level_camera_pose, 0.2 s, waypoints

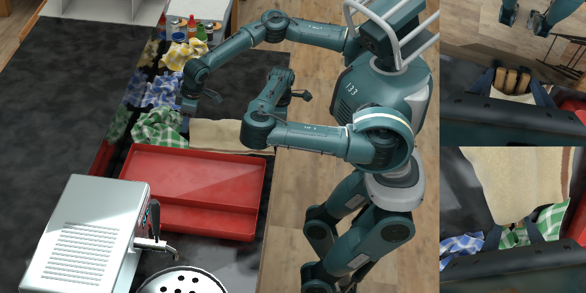R -94 1336 1587, -18 98 2, -9 0 -100, 48. L 195 1342 1557, 0 100 0, -10 -1 -100, 76. Base. Camera 1359, 1 67 74, 100 -1 0
R476834647482598502491500400048 L549836639500600500490499400076 B500500500

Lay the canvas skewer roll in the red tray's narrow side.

R476835647482598502491500400048
